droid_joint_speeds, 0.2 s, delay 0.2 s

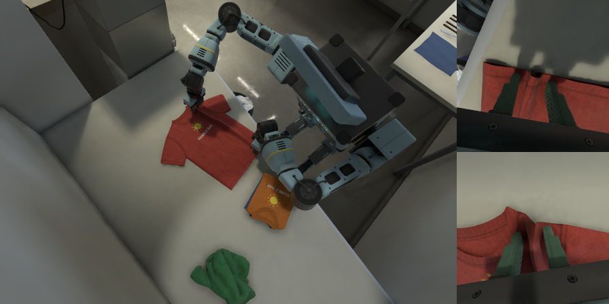R joints -27 119 37 101 99 -62 -79, 493 -423 14, 1 -1 -100, -94 -35 0, 29. L joints 117 2 -98 108 82 -83 37, 350 -67 15, 0 -1 -100, 94 35 -1, 36. Torso joints 314. Base. Camera 817 219 1117, -28 -29 -92, -83 55 8

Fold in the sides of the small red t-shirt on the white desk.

[-0.02, 0.01, 0.01, -0.03, 0.05, -0.02, -0.05, 0.78, 0.01, 0.00, 0.00, 0.01, -0.01, -0.01, 0.01, 0.79, 0.000, 0.000, 0.000, 0.00]
